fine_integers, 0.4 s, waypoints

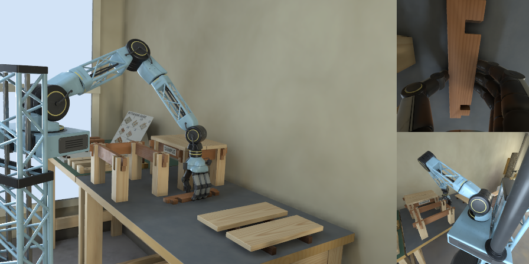R 602 -351 24, -1 -2 -100, -35 -94 2, 55, tips 0 -42 175, 30 36 178, 0 36 178, -30 36 178. Base. Camera -878 -1193 565, 86 49 -15, 50 -87 5
60180,-35107,2383,30681,-5591,-57,5467,0,-4183,17549,3034,3633,17769,0,3614,17800,-3034,3602,17805,0,0,0

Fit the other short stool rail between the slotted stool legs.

59790,-35203,5677,30995,-5508,100,3904,0,-1183,16749,3034,2133,17469,0,2114,17500,-3034,2102,17505,2,1,-3
